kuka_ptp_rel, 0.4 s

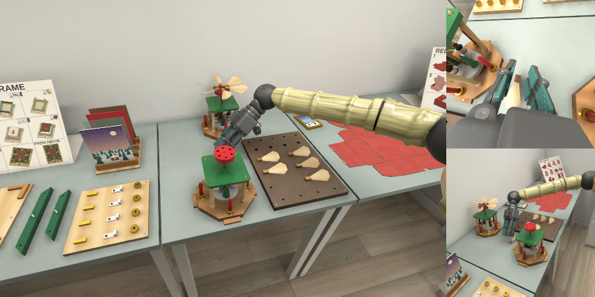R joints 95 25 78 87 -37 -67 -54, 716 118 68, -45 58 -67, 89 30 -34, 28. Torso joints 539. Camera 134 14 575, 74 13 -66, 17 -99 0

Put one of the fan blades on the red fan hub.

PTP_REL {A1 -0.21, A2 0.04, A3 0.03, A4 -0.11, A5 0.28, A6 -0.03, A7 -0.12}
